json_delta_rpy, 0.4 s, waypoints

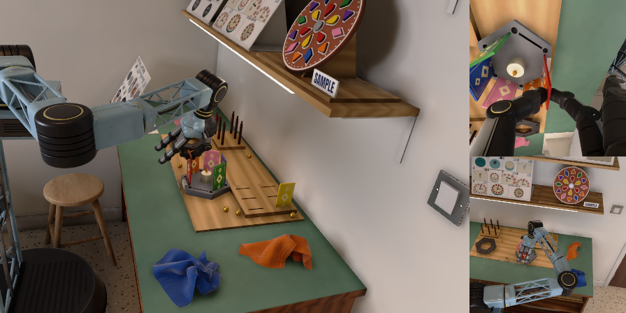R 609 -120 146, -11 27 -96, -99 -7 9, 0, tips 0 -11 175, 30 102 174, 0 9 177, -30 106 172. Base. Camera 356 -1284 748, 30 84 -45, 95 -28 12

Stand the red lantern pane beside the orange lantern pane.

{"arm": {"position": {"x": -2.7, "y": 0.5, "z": -4.5}, "thumb": {"thumb_x": 0.0, "thumb_y": 32.1, "thumb_z": -19.8}, "index": {"index_x": 0.0, "index_y": 6.6, "index_z": -4.4}, "middle": {"middle_x": 0.0, "middle_y": -49.0, "middle_z": -36.9}, "ring": {"ring_x": 0.0, "ring_y": 2.3, "ring_z": -1.6}}}
